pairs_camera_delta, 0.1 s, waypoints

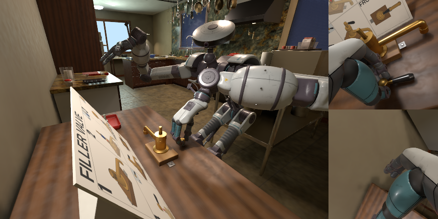R -326 -323 885, -24 69 -69, -80 26 54, 119, tips 21 -14 152, 30 130 154, 6 130 155. L 79 120 607, 2 92 39, 77 -26 58, 13, tips 21 -42 153, 34 -76 154, 9 -75 154. Camera 375, -1 -92 -39

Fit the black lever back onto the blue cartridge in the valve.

R: position x=+0 y=+0 z=+0 rotation rx=+0.0 ry=-0.4 rz=+0.0 thumb thumb_x=+0 thumb_y=+0 thumb_z=+0 | L: position x=-1 y=-53 z=-22 grip=-13 thumb thumb_x=+1 thumb_y=-10 thumb_z=-3 index index_x=-1 index_y=+5 index_z=-2 middle middle_x=-1 middle_y=+5 middle_z=-2
